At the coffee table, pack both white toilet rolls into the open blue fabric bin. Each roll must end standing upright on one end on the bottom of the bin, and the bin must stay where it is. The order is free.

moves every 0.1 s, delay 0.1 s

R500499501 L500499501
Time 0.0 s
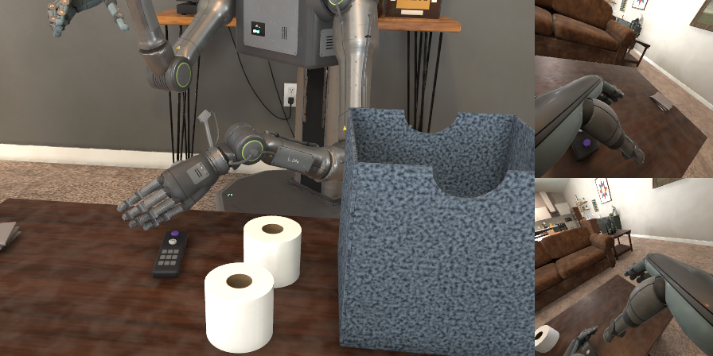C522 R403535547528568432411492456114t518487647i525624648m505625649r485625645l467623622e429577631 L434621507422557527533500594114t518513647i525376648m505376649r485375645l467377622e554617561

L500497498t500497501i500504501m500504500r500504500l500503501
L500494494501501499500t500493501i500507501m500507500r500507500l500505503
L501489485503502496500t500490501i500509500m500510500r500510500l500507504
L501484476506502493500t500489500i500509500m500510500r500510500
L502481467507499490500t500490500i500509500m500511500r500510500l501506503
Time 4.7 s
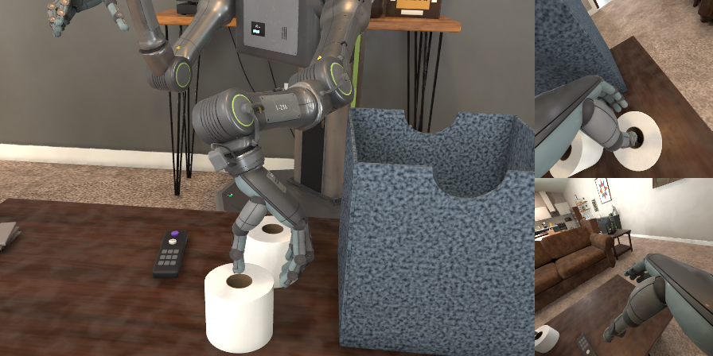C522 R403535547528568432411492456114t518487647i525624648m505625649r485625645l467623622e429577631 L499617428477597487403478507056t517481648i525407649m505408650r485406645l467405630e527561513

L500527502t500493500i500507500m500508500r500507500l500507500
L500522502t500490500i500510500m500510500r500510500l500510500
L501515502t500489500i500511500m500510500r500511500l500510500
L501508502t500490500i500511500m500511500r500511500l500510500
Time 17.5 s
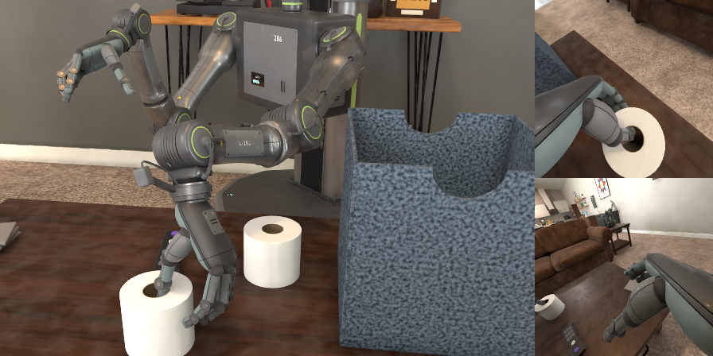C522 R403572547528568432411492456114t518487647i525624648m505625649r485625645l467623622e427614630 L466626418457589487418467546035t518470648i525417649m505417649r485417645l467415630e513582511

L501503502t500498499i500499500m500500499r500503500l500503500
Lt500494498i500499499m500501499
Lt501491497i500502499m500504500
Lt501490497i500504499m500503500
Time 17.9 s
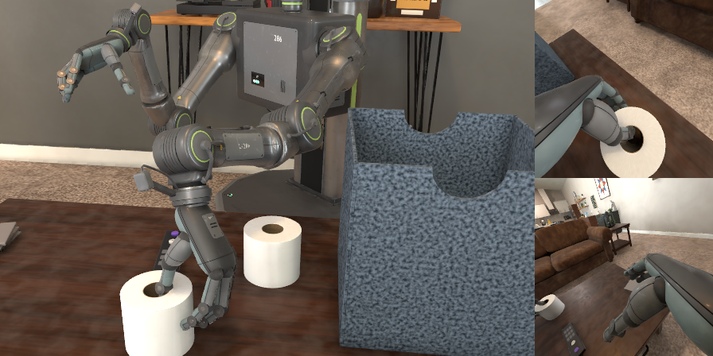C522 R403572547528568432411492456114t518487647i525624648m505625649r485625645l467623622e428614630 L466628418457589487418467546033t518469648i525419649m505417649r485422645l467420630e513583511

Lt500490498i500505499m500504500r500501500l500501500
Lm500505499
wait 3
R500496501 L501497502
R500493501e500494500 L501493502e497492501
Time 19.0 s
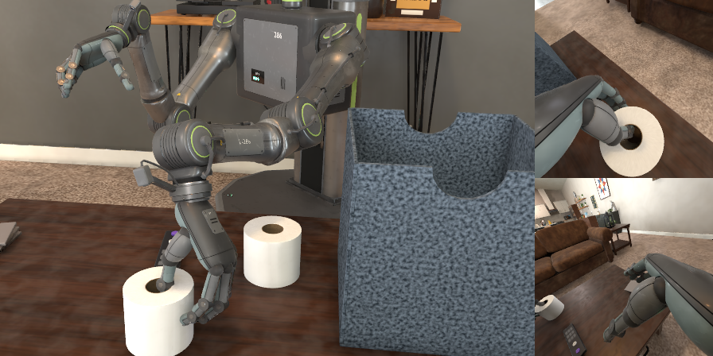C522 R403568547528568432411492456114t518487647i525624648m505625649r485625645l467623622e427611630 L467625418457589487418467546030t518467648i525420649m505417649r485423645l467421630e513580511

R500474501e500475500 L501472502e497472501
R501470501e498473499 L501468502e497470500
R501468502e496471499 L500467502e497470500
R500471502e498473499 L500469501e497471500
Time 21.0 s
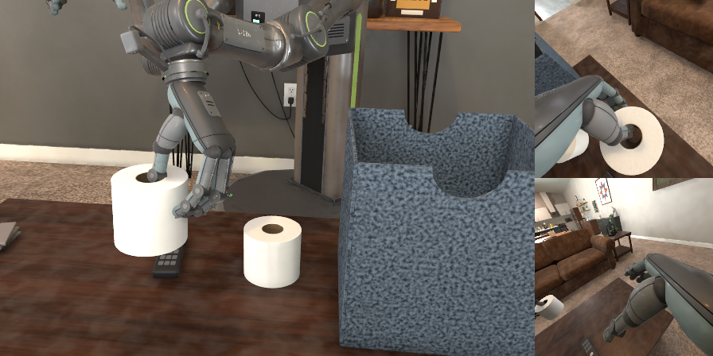C522 R403523547528568432411492456114t518487647i525624648m505625649r485625645l467623622e426566630 L466579418457589487418467546029t518467648i525421649m505418649r485425645l467423630e513535511

R501474501e500476500 L501473502e496472501
R501476501e500477500 L501475502e496473501
R500477502e500478501 L501476502e496474501
R500477502e500478501 L501476502e496474501
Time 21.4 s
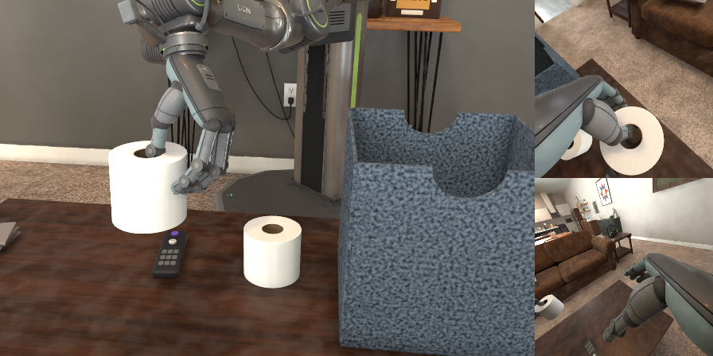C522 R403514547528568432411492456114t518487647i525624648m505625649r485625645l467623622e427557630 L467570418457589487418467546029t518467648i525421649m505418649r485425645l467423630e513527511

R500476502e500477501 L500475503e496474501
R500475502e499476500 L500473503e496472501
R500475502e500476501 L501474503e496472501
R500473502e499474500 L501472502e496470501
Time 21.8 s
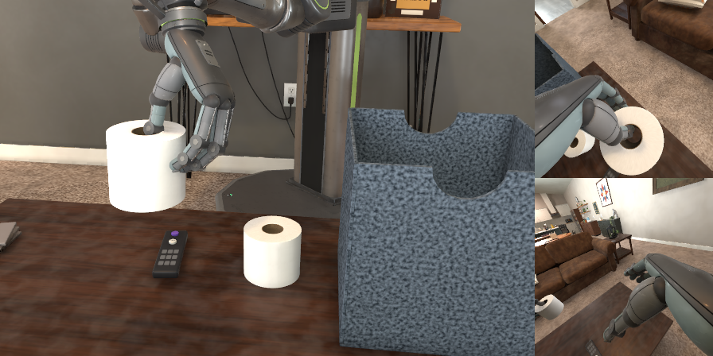C522 R403506547528568432411492456114t518487647i525624648m505625649r485625645l467623622e427549630 L466562418457589487418467546029t518467648i525421649m505418649r485425645l467423630e513518511

R500474501e500475500 L501473502e496471501
R501475501e500476500 L501473502e496471501
R500476501e500477500 L501474502e496473501
R500476502e500477500 L501475502e496473501
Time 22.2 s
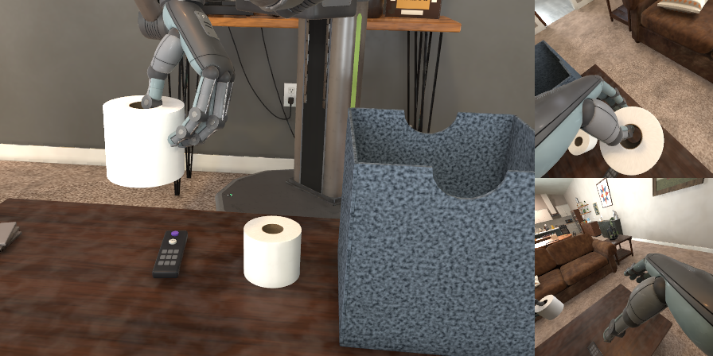C522 R403497547528568432411492456114t518487647i525624648m505625649r485625645l467623622e427540630 L466553418457589487418467546029t518467648i525421649m505418649r485425645l467423630e513509511

R500475502e499476500 L501474503e496472501
R500475502e500476501 L501474503e496472501
R501474502e500475501 L501473503e495471501
R501474502e500475500 L501473502t501492498e495471501
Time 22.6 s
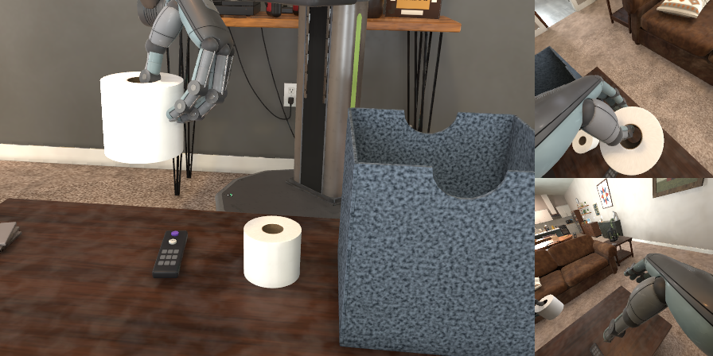C522 R403488547528568432411492456114t518487647i525624648m505625649r485625645l467623622e427531630 L467545418457589487418467546029t518467648i525421649m505418649r485425645l467423630e513501511

R501474502e499476500 L501474502e495471501
R500476502e499477500 L501475502e495472501
R500478502e500478501 L501477503e495474501
R500481502e503481502 L500479503e495475501
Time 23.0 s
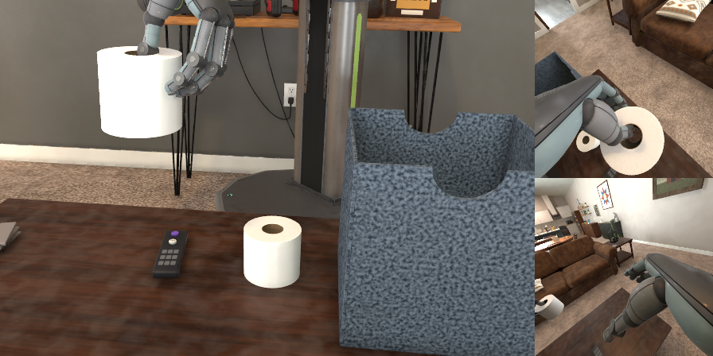C522 R403480547528568432411492456114t518487647i525624648m505625649r485625645l467623622e427523630 L467536418457589487418467546029t519467648i525421649m505418649r485425645l467423630e513492511

R500485502e503485502 L501484503e495478502
R500489501e502489501 L501488503e495483501
hold
L500495502
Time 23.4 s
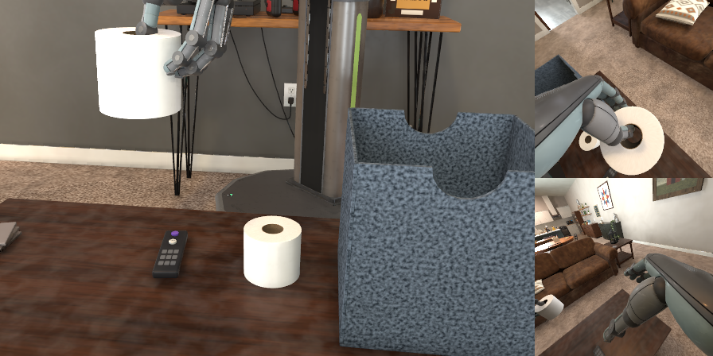C522 R403474547528568432411492456114t518487647i525624648m505625649r485625645l467623622e428517630 L467531418457589487418467546029t519467648i525421649m505418649r485425645l467423630e513486511

R500498502
hold
hold
hold
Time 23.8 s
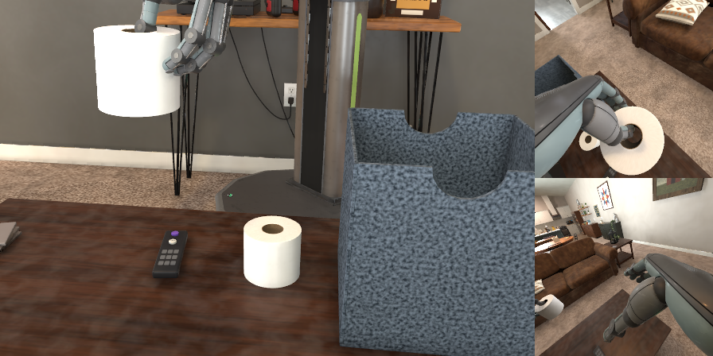C522 R403474547528568432411492456114t518487647i525624648m505625649r485625645l467623622e428517630 L466530418457589487418467546029t519467648i525421649m505418649r485425645l467423630e513485511

L502497503
L502493503
L504487503
L509478503
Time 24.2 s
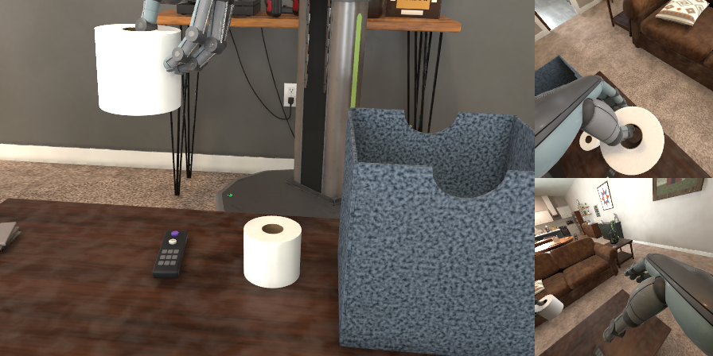C522 R403474547528568432411492456114t518487647i525624648m505625649r485625645l467623622e428517630 L467529418457589487418467546029t519467648i525421649m505418649r485425645l467423630e514485511

L518471502
R501498502 L531468502
L543469502500501500500
L554477504500502500500
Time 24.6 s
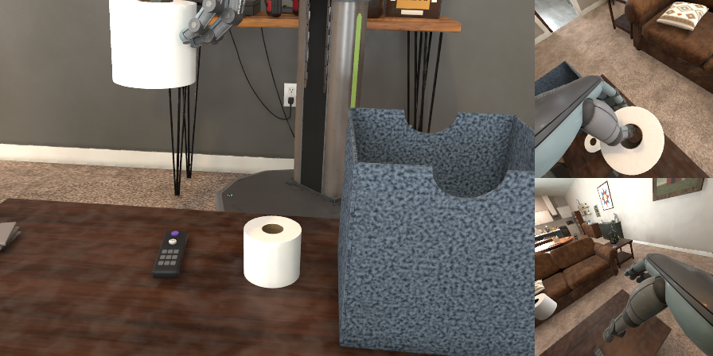C522 R403474547528568432411492456114t518487647i525624648m505625649r485625645l467623622e428516630 L474520418457589486418467546029t519467648i525421649m505418649r485425645l467423630e519485509

L559487505500503500500
L562497508500504500500
L562505509501504500500
L561511510501504501500
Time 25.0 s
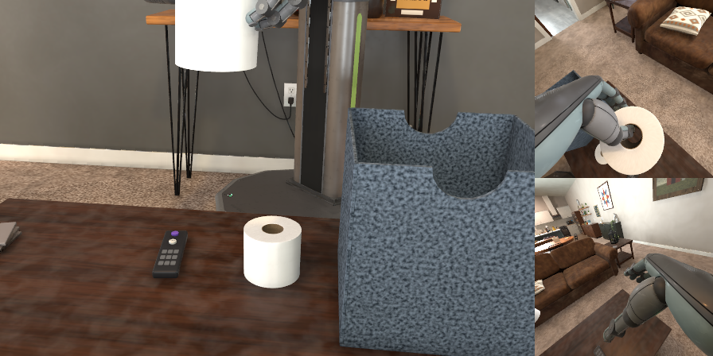C522 R403474547528568432411492456114t518487647i525624648m505625649r485625645l467623622e428516630 L495516419457589487419468549029t519467648i525421649m505418649r485425645l467423630e540490506

L560514511501504501500
L559517512501505500500
L558519513501505500500
L558521513500504500500
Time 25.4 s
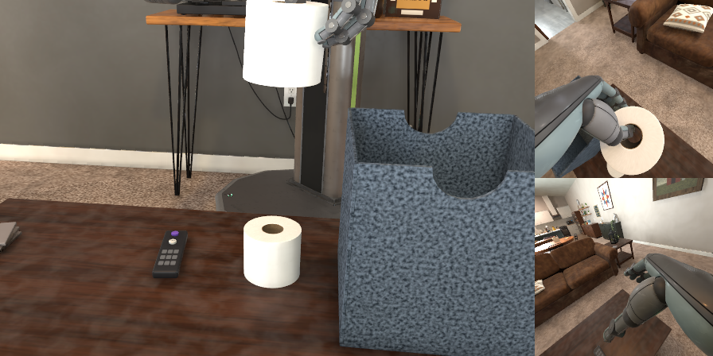C522 R403474547528568432411492456114t518487647i525624648m505625649r485625645l467623622e427516630 L516522423456589490422468553029t519467648i525421649m505418649r485425645l467423630e565494507

L557521513500504500500
L557522513500504500500
L556523513501504500500
L555523514501503500500
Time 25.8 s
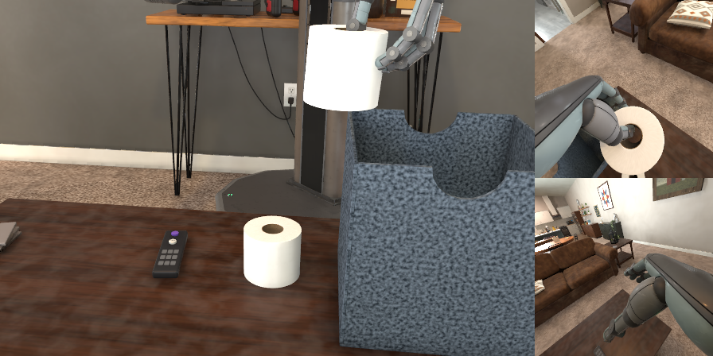C522 R403474547528568432411492456114t518487647i525624648m505625649r485625645l467623622e427516630 L536531427456589492425468557029t519467648i525421649m505418649r485425645l467423630e589492513

L553522513501503501500
L547519512500502500500
L540516511
L528511508500501500500
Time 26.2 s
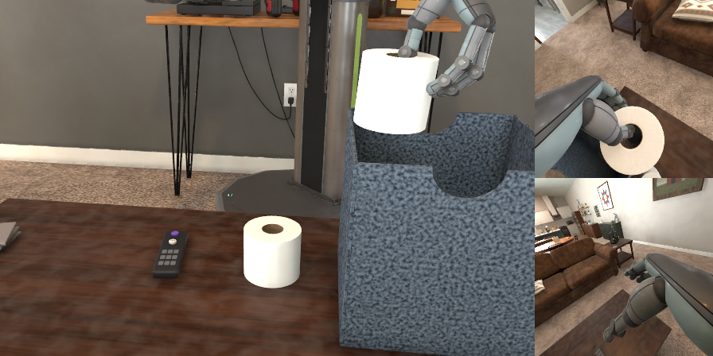C522 R404473547528568432411492456114t518487647i525624648m505625649r485625645l467623622e427516630 L554540431455589494427468560029t519467648i525421649m505418649r485425645l467423630e608485520

L518507506
L510502503
hold
hold
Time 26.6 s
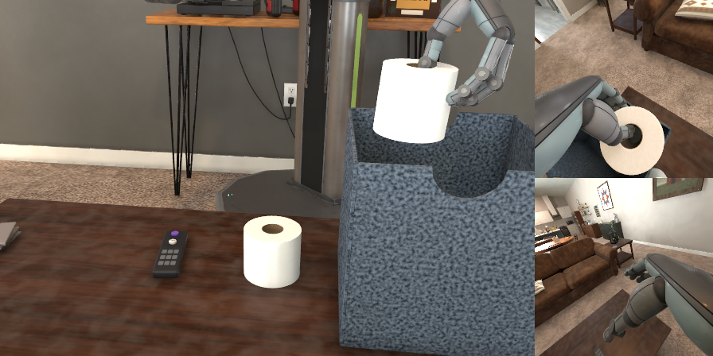C522 R403474547528568432411492456114t518487647i525624648m505625649r485625645l467623622e427516630 L560543432455589494427467560029t519467648i525421649m505418649r485425645l467423630e614482523

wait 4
L499498501
hold
hold
hold
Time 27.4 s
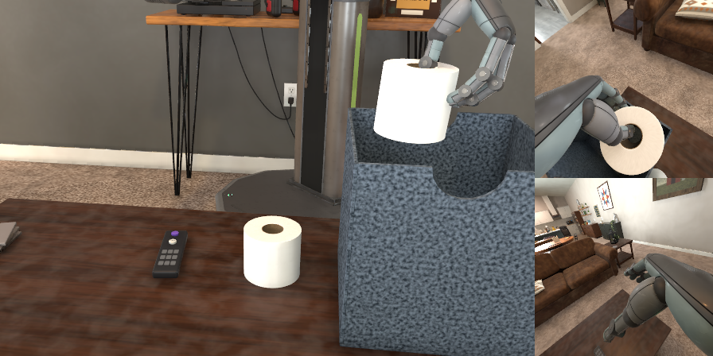C522 R403474547528568432411492456114t518487647i525624648m505625649r485625645l467623622e427516630 L560543432455589494427467560029t519467648i525421649m505418649r485425645l467423630e614482523

L500502502
L501509502
L501520502
L502532501
